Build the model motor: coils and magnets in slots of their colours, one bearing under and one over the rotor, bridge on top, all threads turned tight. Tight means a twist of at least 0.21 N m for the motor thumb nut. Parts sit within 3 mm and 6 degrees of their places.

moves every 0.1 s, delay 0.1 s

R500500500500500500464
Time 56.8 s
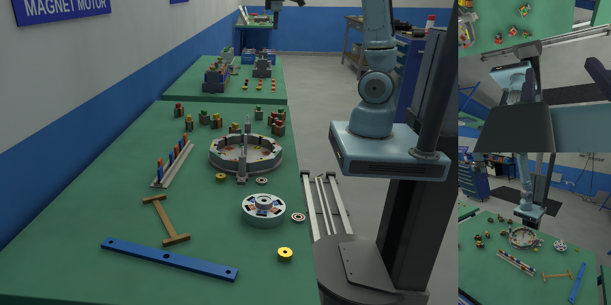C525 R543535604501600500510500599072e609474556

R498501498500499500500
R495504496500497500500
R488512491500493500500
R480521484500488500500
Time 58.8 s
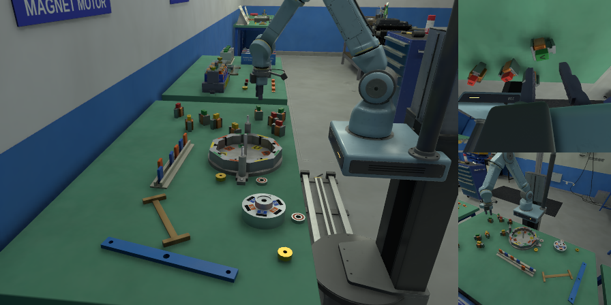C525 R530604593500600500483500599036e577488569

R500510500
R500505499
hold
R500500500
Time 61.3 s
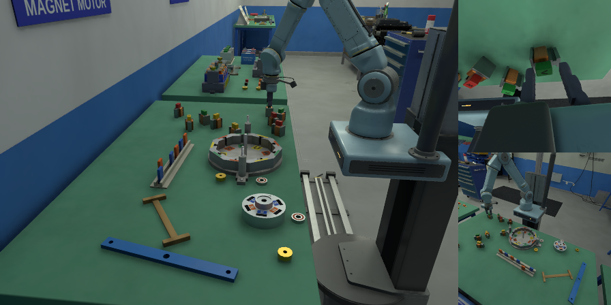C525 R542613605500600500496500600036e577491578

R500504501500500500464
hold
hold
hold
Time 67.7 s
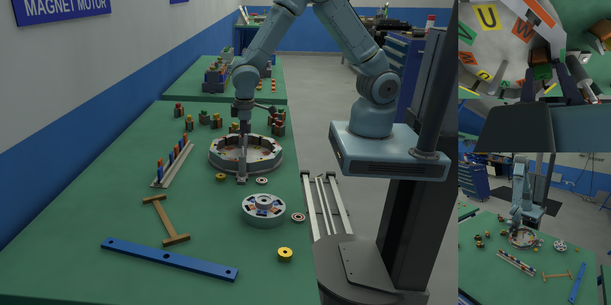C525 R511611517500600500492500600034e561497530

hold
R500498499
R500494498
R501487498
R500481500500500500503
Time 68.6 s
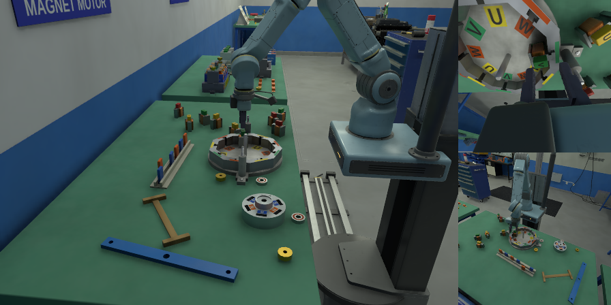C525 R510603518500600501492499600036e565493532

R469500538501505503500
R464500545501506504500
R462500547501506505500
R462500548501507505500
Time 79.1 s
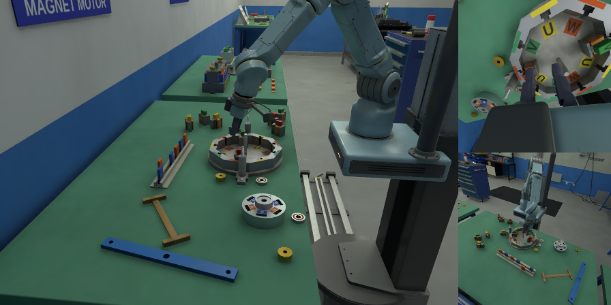C525 R501599494478597507533501594025e572496507

R481500554497509496500
R481500553497509496500
R481501553498508497500
R481501554498508497500
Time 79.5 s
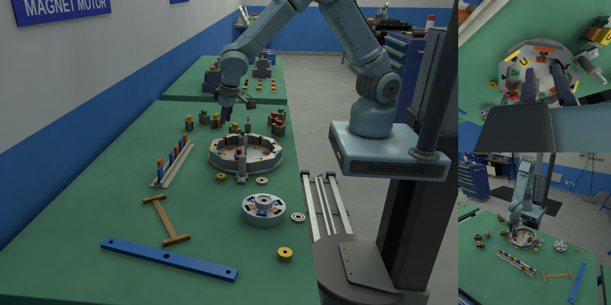C525 R493599518484599505545503589025e565496521

R481500554498509496500
R481500554498509496500
R481500554498509496500
R481500554498509496500
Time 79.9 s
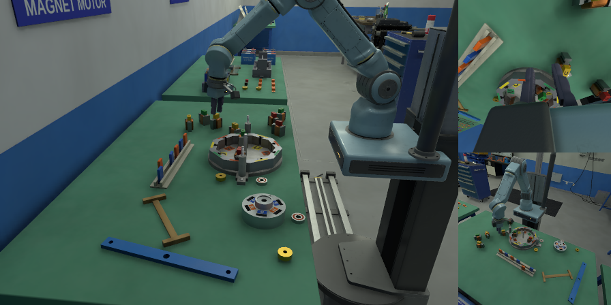C525 R485599542490599504557502582025e557500534

R481500554498509496500
R482501553499508497500
R483503550499508497500
R485509544499507497500
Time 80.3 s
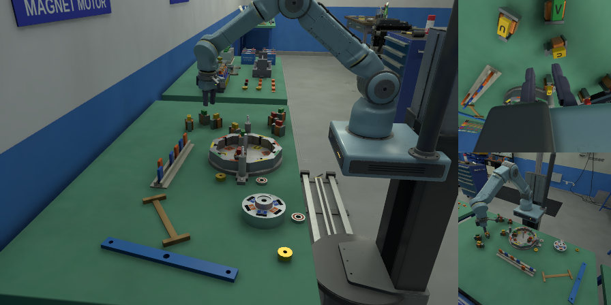C525 R477600566497600502567501574025e550507547

R488515534499505498500
R492517522500504498500
R495515513
R497510505500501500500
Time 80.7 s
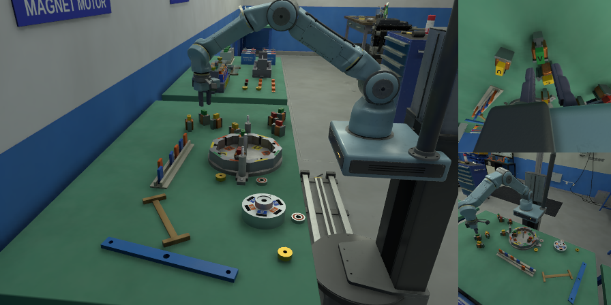C525 R473606579501600501573499569025e543517556

R499504501
hold
hold
hold
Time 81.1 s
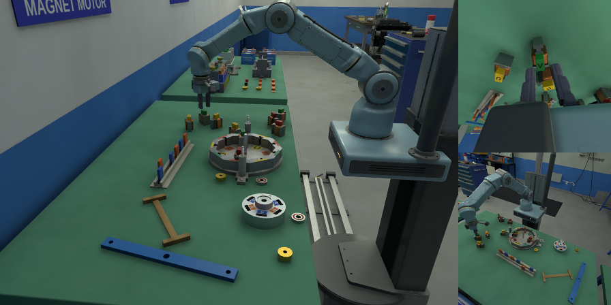C525 R472608580500600501573499568025e542519557

R500501500500502500500
R500503500500504500500
R500508500500504500500
R500512501500503500500
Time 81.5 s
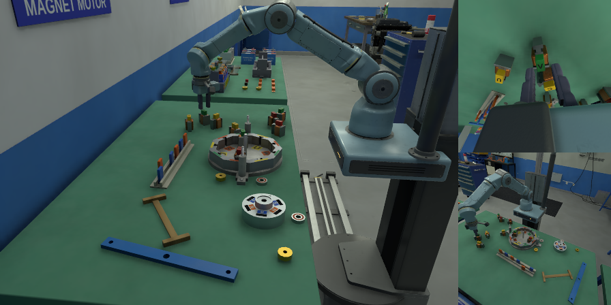C525 R472609580500600501576499566025e541520556

R501513501500502500500
R502510502
R501506501
R500504501500500500475
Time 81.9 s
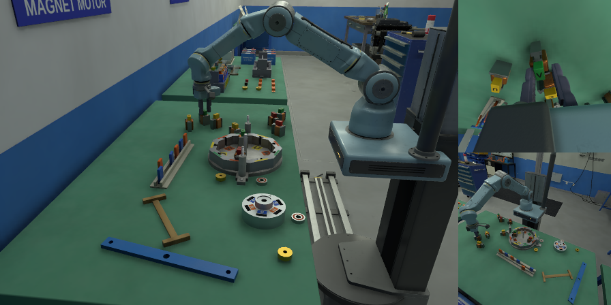C525 R473614580500600501577499564025e540522557

hold
hold
hold
hold
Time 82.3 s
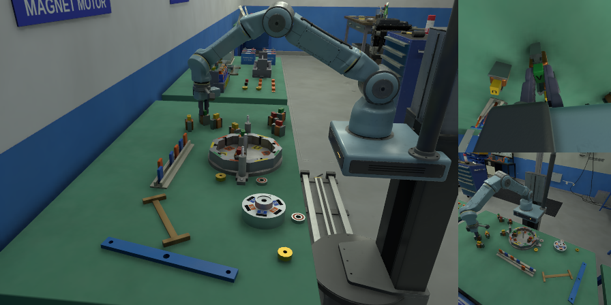C525 R472614580500600501577499564014e540522557

hold
R501499500
R501497500
R500492500
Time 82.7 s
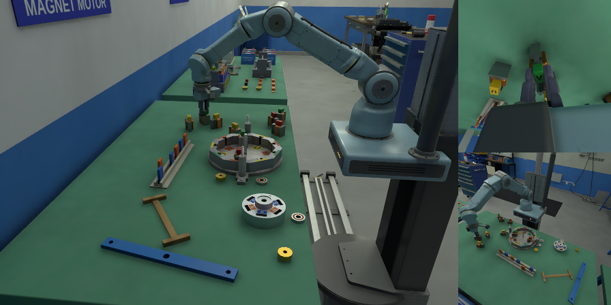C525 R473614580500600501577499564013e540522557

R500480500
R500468499
R502460494500497500500
R503461487500494500500
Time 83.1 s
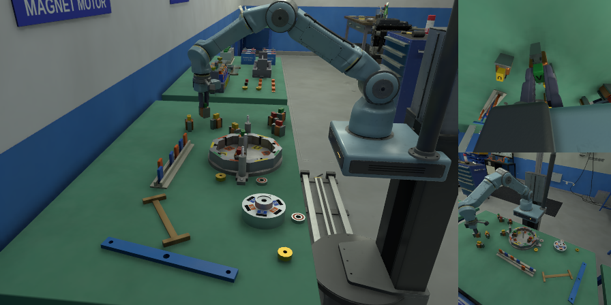C525 R473604580500600501577499564013e542518556

R507469473500488500500
R512480460500481500500
R515490449500476500500
R516496444500473500500
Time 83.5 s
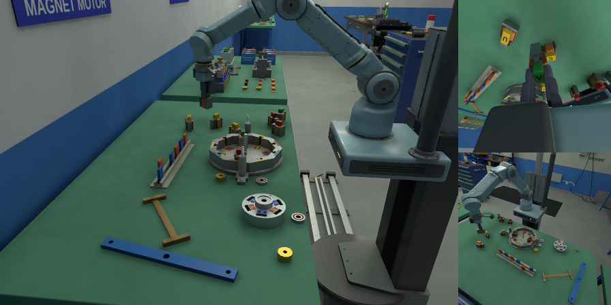C525 R476593566500600501561499579013e549509551

R517499441500472499500
R517499442500473499500
R517499441500473500500
R517500441500472500500
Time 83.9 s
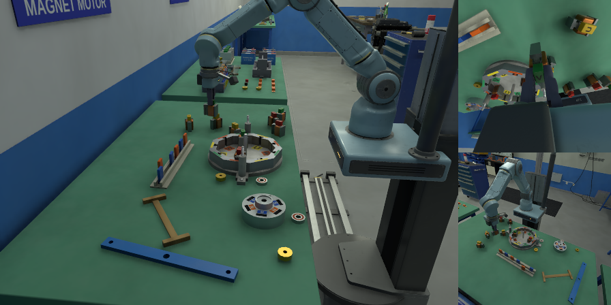C525 R483592541500600501523499597013e554502541

R517499442500473500500
R517499442500473500500
R517499442500473500500
R516501444500473500500
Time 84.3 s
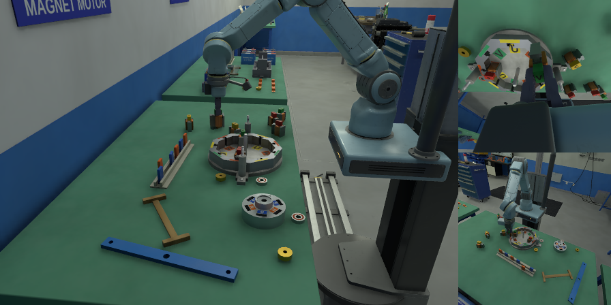C525 R491593514500600501481499598013e558499532

R515507449500476500500
R513514456500479500500
R509517469500485500500
R506517482499492500500
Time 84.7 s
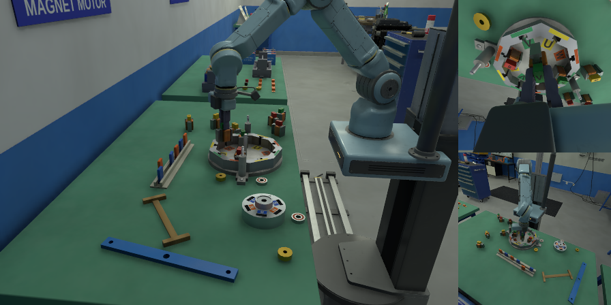C525 R496597493500600501448499585013e559500523

R503512491499496500500
R501506497
hold
hold
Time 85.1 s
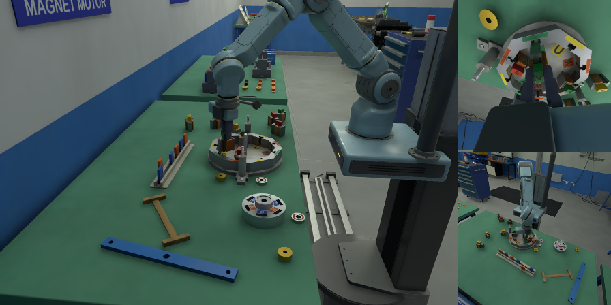C525 R498602490500600500443500582013e557503521

hold
R500500500
R500502500500500502500
R500503500
R500503500
R500505500
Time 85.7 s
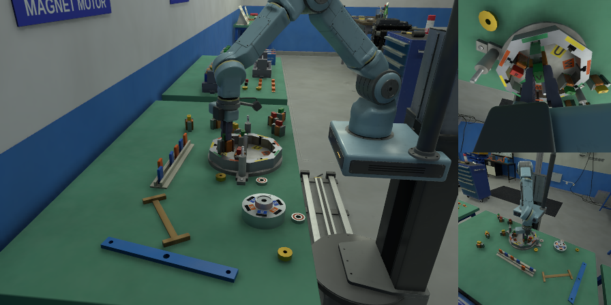C525 R498603490498600500443499582013e557503521

R500505500
R500505500
R500505500
R500506500
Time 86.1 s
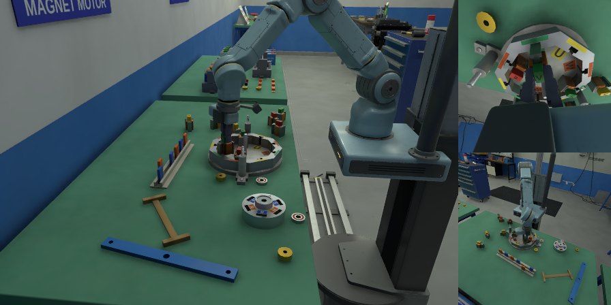C525 R497605490498600500444499583013e556504520

R500506500
R500506500
R500506500
R500506500
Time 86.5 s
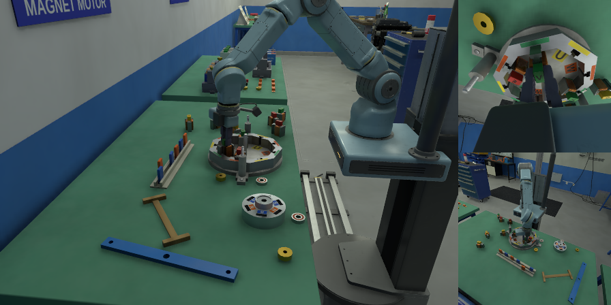C525 R497607490498600500443499582013e555505520

R500506500
R500506500
R500506500
R500505500
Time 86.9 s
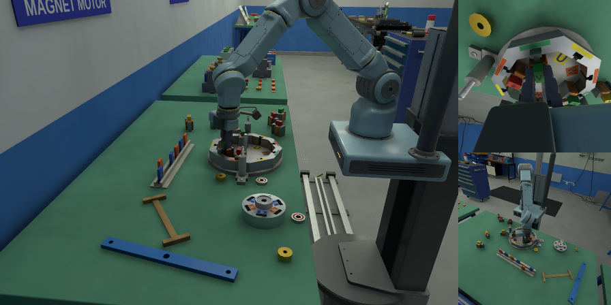C525 R497610490498600500443499582013e554506520

R500504500
hold
hold
R500501500500500500510
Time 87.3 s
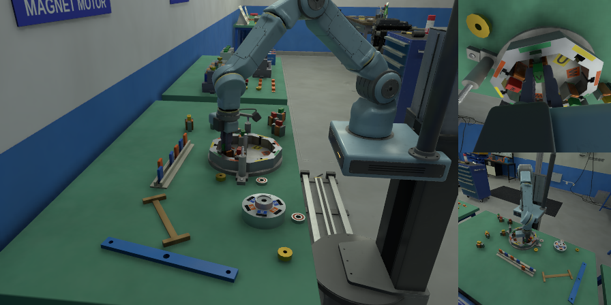C525 R497611490498600500444499583013e554507519

R500500500
R501496499
R502491499
R501485499
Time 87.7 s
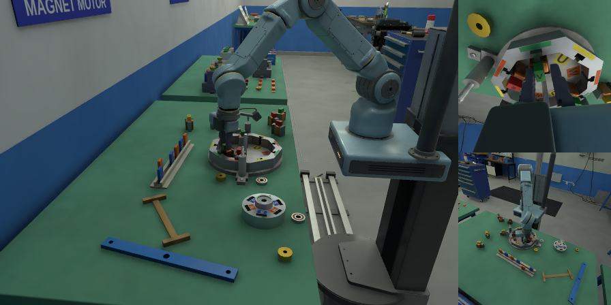C525 R498610489498600500444499583023e554507519

R500481501500500500512
R501485508
R502493517
R504498531500499500500
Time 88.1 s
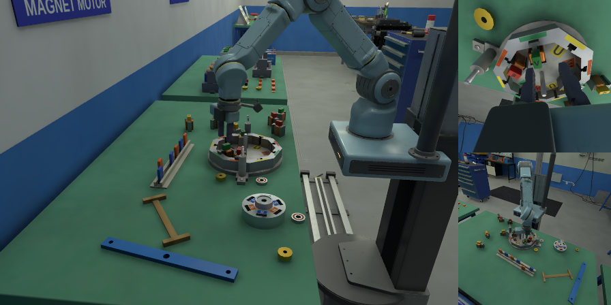C525 R498604492498600500443499582035e557503521

R506499544
R508499553500498499500
R509500556
R510500557501498499500
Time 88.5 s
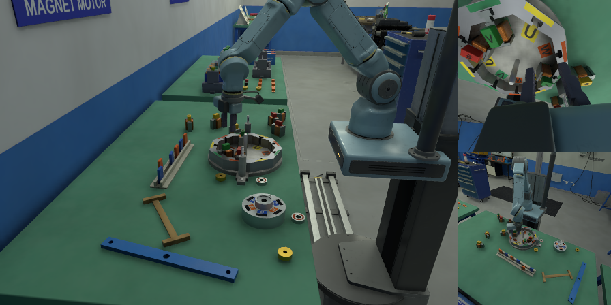C525 R501603512499600500442499581035e559498531

R510500556
R508500549500499500500
R507502542500499500500
R505506529500499499500
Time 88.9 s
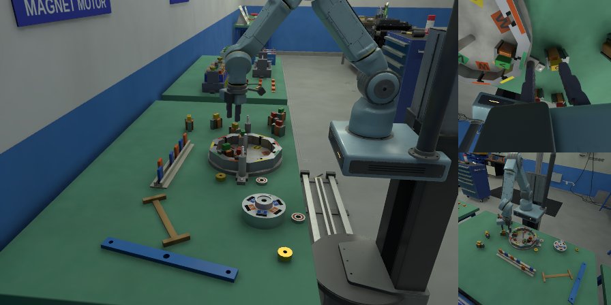C525 R505603535499600500440499580035e563494544

R502511517
R501510508
R501506502
R500503500
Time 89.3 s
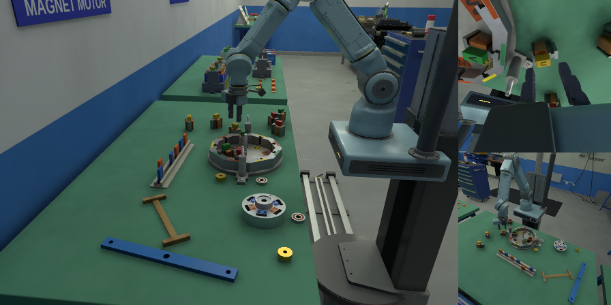C525 R507607541500600500439500580035e562495549

hold
hold
hold
R500501499
R500504499
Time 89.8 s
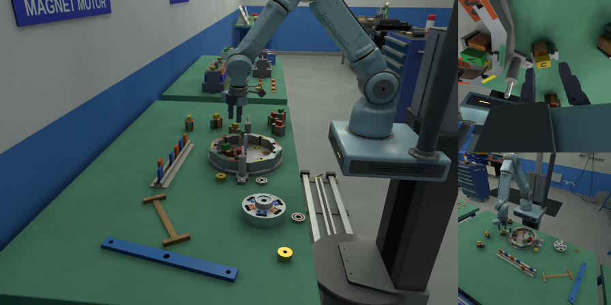C525 R507608541500600500439500580035e561496549

R500508500
R500511500
R499512501
R499511501
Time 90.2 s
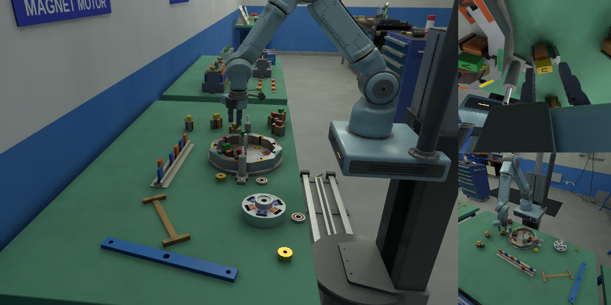C525 R507611541500600500439500580035e559497549

R499507502
R499503501500500500465
hold
hold
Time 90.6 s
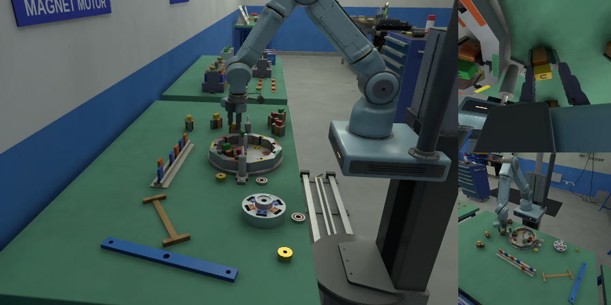C525 R506614542500600500439500580032e557499549

hold
hold
hold
R500499500
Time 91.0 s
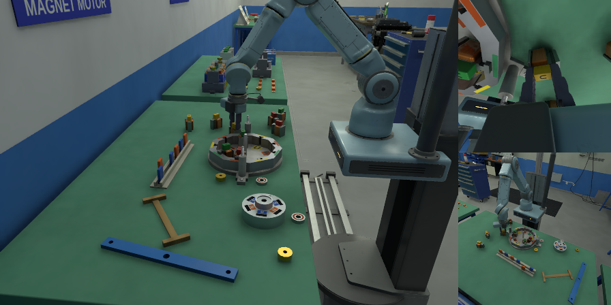C525 R506614542500600500439500580023e557499549

R500496500
R500491500
R500480500
R500468500
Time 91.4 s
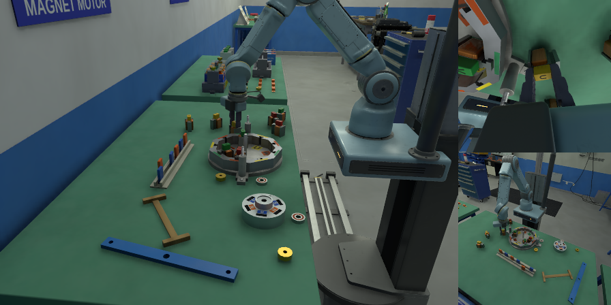C525 R506612542500600500439500580023e558498550

R500458500
R500453499
R502454496500504500500
R505458492500510500500
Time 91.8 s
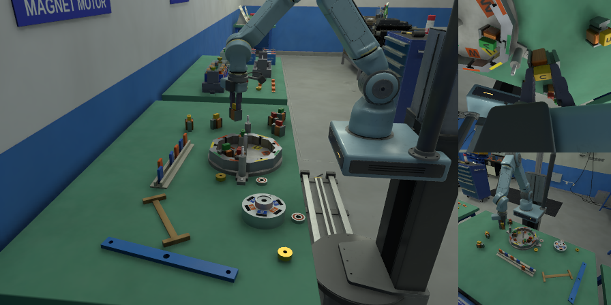C525 R506593542500600500440500580023e568491549

R508469485500521500500
R512481477500530500500
R515491471500537500500
R518497468500542500500
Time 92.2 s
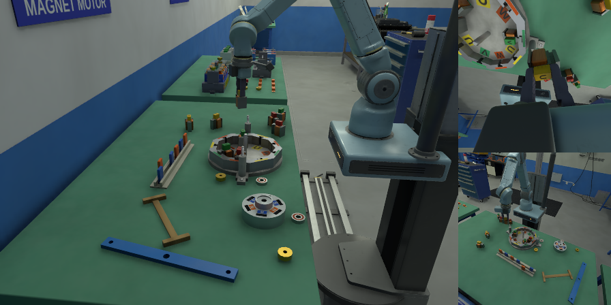C525 R510581534500600500473500596023e577485544

R518502468500543500500
R517506468500542500500
R515516473500536500500
R512525478500529500500
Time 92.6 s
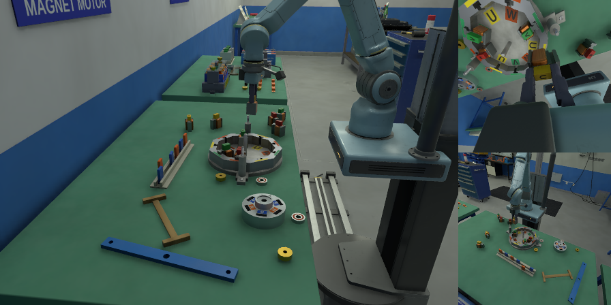C525 R518583519500600501535500594023e582482535

R507531486500520500500
R504532492500512500500
R502526497
R501518499
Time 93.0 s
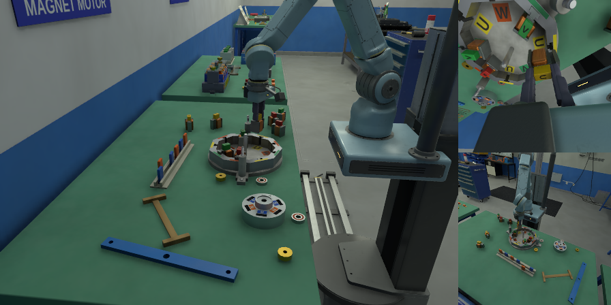C525 R521597514500600501558500581023e577486528

R501510500
R500505501
hold
hold
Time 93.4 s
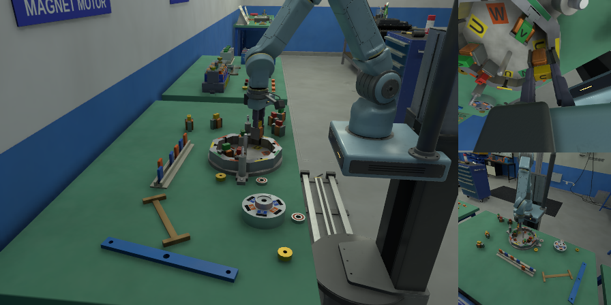C525 R521602514500600501558500581023e573488527

hold
R500500500500500499500
R500501500501501499500
R500503500
R500504500
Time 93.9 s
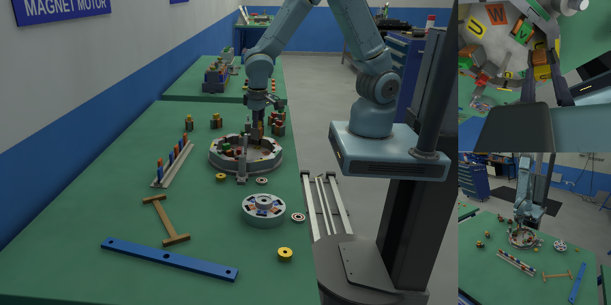C525 R521602514500600501559499581023e573489526

R500505500
R500505500
R500505500
R500505500
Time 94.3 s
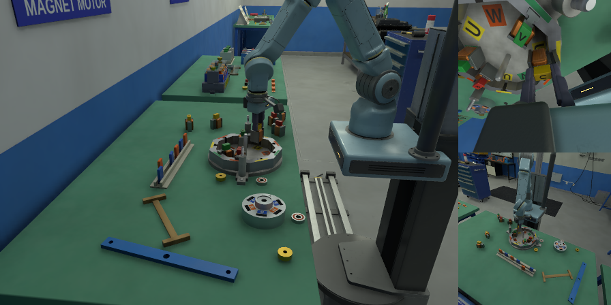C525 R521605514501600502559498581023e571490526

R500505500
R500506500
R500506500
R500506500
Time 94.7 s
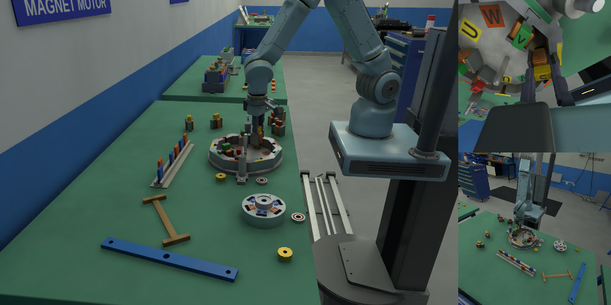C525 R521607514501600502559498581023e570491525

R500506500
R500506500
R500506500
R500506500
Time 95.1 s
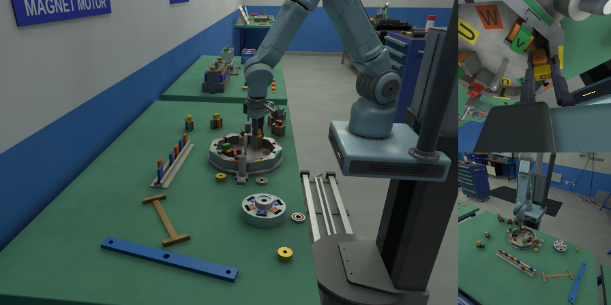C525 R521609514501600502559498581023e568492525

R500506500
R500504500
hold
hold
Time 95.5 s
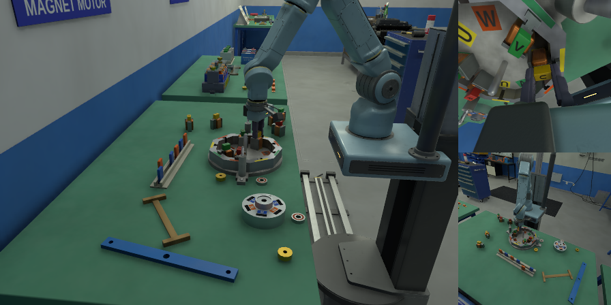C525 R521611514501600502559498581023e567493524

R500499500
hold
hold
hold
R500500500500500500510
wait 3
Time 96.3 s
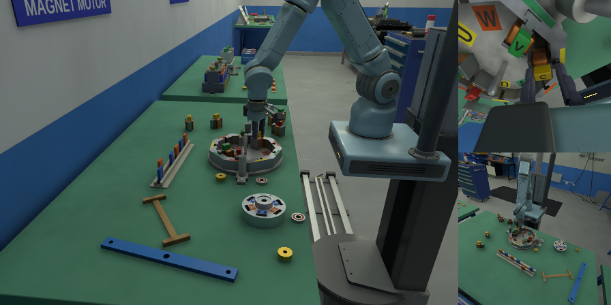C525 R521611514500600501559499581034e567493524

hold
R499497499
R499492499
R500484501500499500500
R502478504499498500503
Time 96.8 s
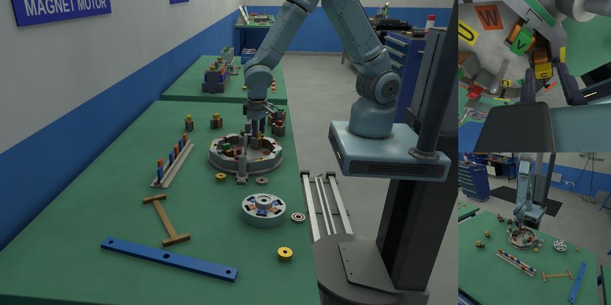C525 R521610514501600501559498581033e568492525

R506482515499493500503
R511491528500487500500
R517497542500480500500
R521499551500475500500
